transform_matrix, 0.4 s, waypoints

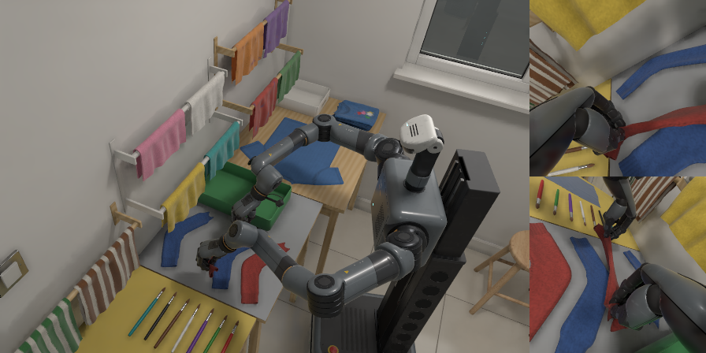R 583 -27 78, 0 0 -100, 84 54 0, 0, tips 17 44 121, 24 56 125, 6 56 125, -13 49 121. L 672 155 81, 1 0 -100, -100 -2 -1, 0, tips 18 -45 120, 25 -60 124, 6 -57 124, -13 -54 121. Base. Camera 465 1039 1346, 4 -73 -68, -99 -12 7
right matrix: -0.542 0.840 -0.003 0.583 0.840 0.542 -0.004 -0.027 -0.001 -0.004 -1.000 0.078; gripper: 0.000; thumb: 0.017 0.044 0.121; index: 0.024 0.056 0.125; middle: 0.006 0.056 0.125; ring: -0.013 0.049 0.121
left matrix: 0.019 -1.000 0.005 0.672 -1.000 -0.019 -0.003 0.155 0.003 -0.005 -1.000 0.081; gripper: 0.000; thumb: 0.018 -0.045 0.120; index: 0.025 -0.060 0.124; middle: 0.006 -0.057 0.124; ring: -0.013 -0.054 0.121
base: 0.000 0.000 0.000

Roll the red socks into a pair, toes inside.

right matrix: -0.543 0.840 -0.006 0.545 0.840 0.543 -0.005 -0.014 -0.001 -0.007 -1.000 0.083; thumb: 0.021 0.070 0.108; index: 0.022 0.035 0.116; middle: 0.006 0.045 0.120; ring: -0.013 0.048 0.121
left matrix: 0.018 -1.000 0.000 0.633 -1.000 -0.018 -0.004 0.167 0.004 0.000 -1.000 0.085; thumb: 0.021 -0.067 0.109; index: 0.023 -0.041 0.116; middle: 0.006 -0.049 0.120
